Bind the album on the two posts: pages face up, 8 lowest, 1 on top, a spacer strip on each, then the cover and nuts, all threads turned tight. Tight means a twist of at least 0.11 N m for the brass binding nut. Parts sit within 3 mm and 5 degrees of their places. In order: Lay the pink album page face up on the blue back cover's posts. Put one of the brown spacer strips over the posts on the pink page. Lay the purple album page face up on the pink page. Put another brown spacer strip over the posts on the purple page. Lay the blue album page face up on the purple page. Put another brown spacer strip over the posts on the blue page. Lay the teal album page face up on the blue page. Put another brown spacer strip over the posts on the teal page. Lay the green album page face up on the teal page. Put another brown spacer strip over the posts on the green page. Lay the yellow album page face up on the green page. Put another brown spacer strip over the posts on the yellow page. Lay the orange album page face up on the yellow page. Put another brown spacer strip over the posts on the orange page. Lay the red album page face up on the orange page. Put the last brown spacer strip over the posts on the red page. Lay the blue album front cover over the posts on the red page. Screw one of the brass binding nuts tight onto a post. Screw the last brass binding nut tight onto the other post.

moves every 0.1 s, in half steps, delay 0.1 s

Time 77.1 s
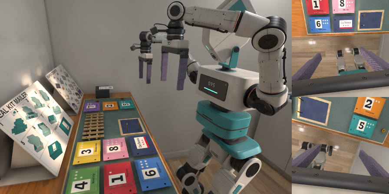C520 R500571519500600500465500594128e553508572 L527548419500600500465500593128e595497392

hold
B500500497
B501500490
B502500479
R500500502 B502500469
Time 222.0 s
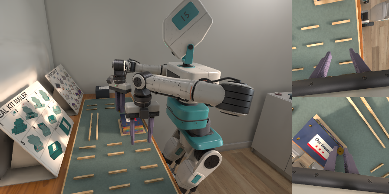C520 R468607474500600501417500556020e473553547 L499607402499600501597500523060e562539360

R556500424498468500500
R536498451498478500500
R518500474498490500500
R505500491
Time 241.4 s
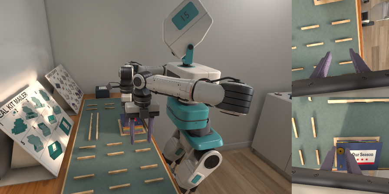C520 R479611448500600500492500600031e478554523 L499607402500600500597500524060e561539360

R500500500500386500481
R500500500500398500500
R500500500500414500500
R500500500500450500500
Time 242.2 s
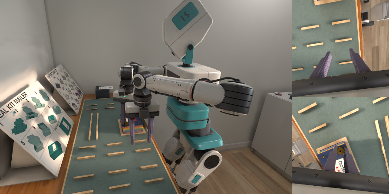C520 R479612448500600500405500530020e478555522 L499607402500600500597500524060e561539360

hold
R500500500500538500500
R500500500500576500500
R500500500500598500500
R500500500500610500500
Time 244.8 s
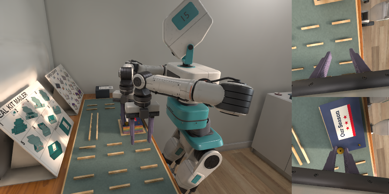C520 R478612448500600500598500479022e478551523 L498607402500600500597500524060e561539360

R502500500500508500500
hold
hold
R502500500500502500513
hold
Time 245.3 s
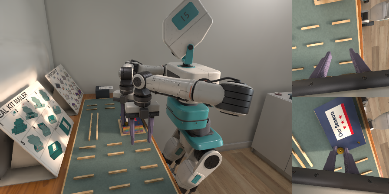C520 R478612448500600500595500470022e478551523 L498607402500600500597500524060e561539360

hold
hold
hold
R498500500
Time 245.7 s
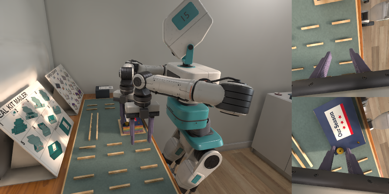C520 R479612448500600500595500469035e478551523 L499607402500600500597500524060e561539360

hold
hold
hold
R500492500
R499486504500498500500
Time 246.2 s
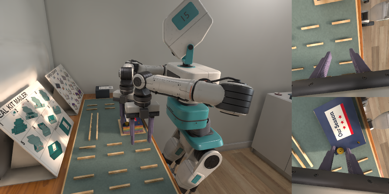C520 R479611448500600500595500469035e478551523 L499607402500600500597500524060e561539360

R498480514500492500500
R495478532500484500503
R488486563500472500500
R482496592500458500500
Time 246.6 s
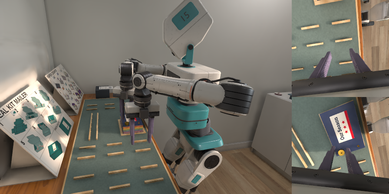C520 R478607453500600500598500478035e477549526 L499607402499600500597500524060e561539360

R479500612500448498500
R478500620502444498500
R477500624502444500500
R479500624502444500500
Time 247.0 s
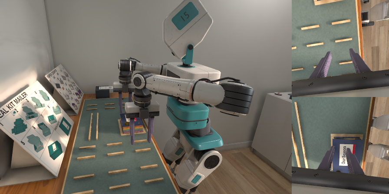C520 R473607478500600499598501517038e473551549 L498607402499600500597500524060e561540360

R479500624502442498500
R477502622502442498500
R477502622502442498500
R477504624502442500500
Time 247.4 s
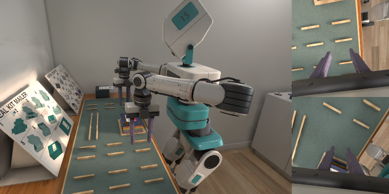C520 R468607505500600499582501558038e477555576 L498607402499600500597500524060e561540360

R477510624500444500500
R479514622502444498500
R477518622502442500500
R477520622502442500500
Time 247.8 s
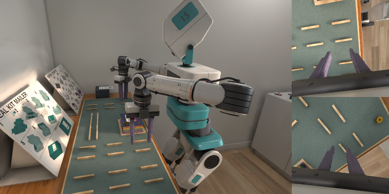C520 R463609532500600499550501587038e489559599 L499607402499600500597500524060e561540360

R479520622502442500500e575504568
R478520620502442500500
R480516606502448500500
R484514589502458500500
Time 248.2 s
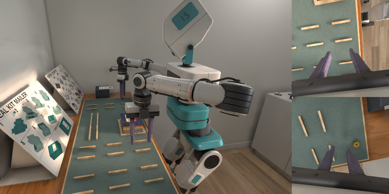C520 R459614559500600499509501600038e505561614 L499607402499600500597500524060e561540360

R489508559502472500500
R493504529502484500500
R497502510
hold
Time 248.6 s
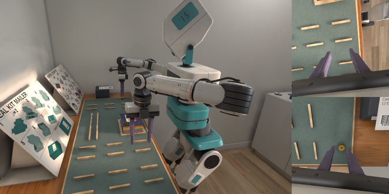C520 R457615570500600499491501600038e512562619 L499607402499600500597500524060e561539360

R500500500
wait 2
R500506500
R500512502
R499522504
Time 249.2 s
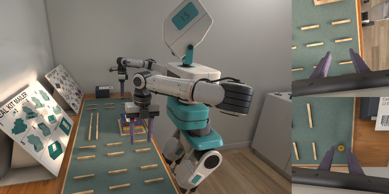C520 R457616570500600500490500600038e512562619 L499607402500600500597500524060e561539360

R497528504
R498526502
R500520502
R502514502
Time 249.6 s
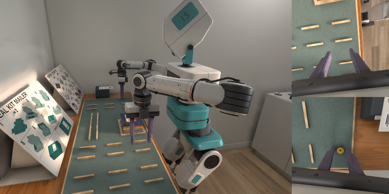C520 R456621571500600500490500600038e513563619 L498607402500600500597500524060e561539360

R500508500
hold
R500502500
R500500500500500500477
R500500500
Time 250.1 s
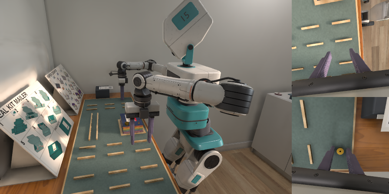C520 R456624571500600500490500600038e513563619 L499607402500600500597500524060e561539360

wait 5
R500500500500500500490
hold
hold
R500490498
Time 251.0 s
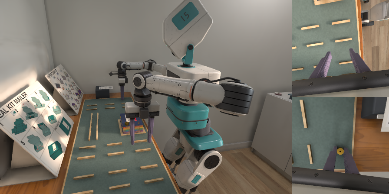C520 R456624571500600500490500600022e513563619 L499607402500600500597500524060e561539360

R503476494500498500500
R508454477500492500500
R515436454500484500500
R526436421500472500500
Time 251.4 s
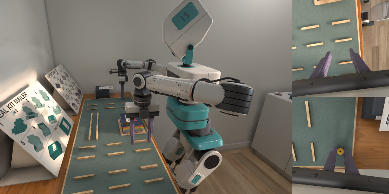C520 R457618569500600500488500599022e512563619 L499607402500600500597500524060e561539360

R536450396500464500500e445482461
R542472385500460498500e437480452
R543490381500458498500e432490443
R541500379498456500500e430496431
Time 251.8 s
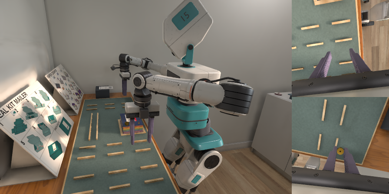C520 R463607551499600500467499594022e500559611 L499607402500600500597500524060e561539360

R543500379498456500500e431494421
R543500379498458500500
R541500379498458500500
R543500377498458498500e447474395
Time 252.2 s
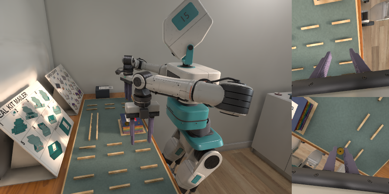C520 R474607521499600501434499576022e485558593 L499607402500600500597500524060e561540360

R543500379498458498500e458466390
R541500379498458500500e467476384
R541500379498458500500
R541500379498458500500
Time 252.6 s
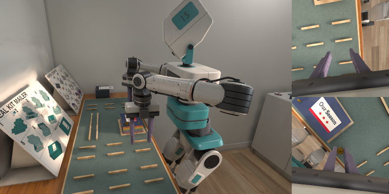C520 R483607494500600501414500550022e475552567 L499607402500600500597500524060e561539360

R541500381498458502500
R537500392498462502500
R530500410496468499500
R519500442496478499500
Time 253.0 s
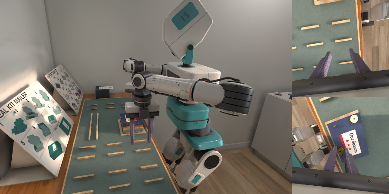C520 R492607469500600501402500521022e474551540 L499607402500600500597500524060e561539360

R509500471498490500500
R502498488
hold
hold
